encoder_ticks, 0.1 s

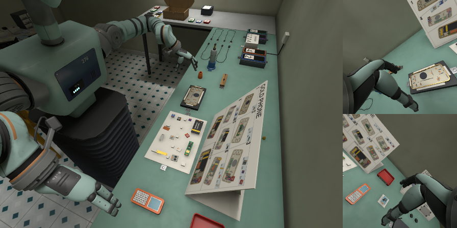R joints 144 108 -124 130 -119 73 -149, 437 -323 267, 0 0 -100, 100 0 0, 81, tips 13 -10 103, 18 89 104, 3 90 105. L joints 14 84 0 139 86 -107 111, 408 356 159, 4 0 -100, -90 -43 -4, 81, tips 13 10 103, 18 -89 104, 3 -90 105. Torso joints 217. Base. Camera 627 -355 629, -27 62 -74, 93 38 -2
3685,3275,643,3531,697,2879,356,81,13,-10,103,18,89,104,3,90,105,2210,3003,2050,3632,3022,829,3315,81,13,10,103,18,-89,104,3,-90,105,217,0,0,2048

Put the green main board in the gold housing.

3684,3275,642,3531,697,2878,357,81,13,-10,103,18,89,104,3,90,105,2361,2882,1919,3640,3052,732,3306,81,13,10,103,18,-89,104,3,-89,105,218,0,0,2048
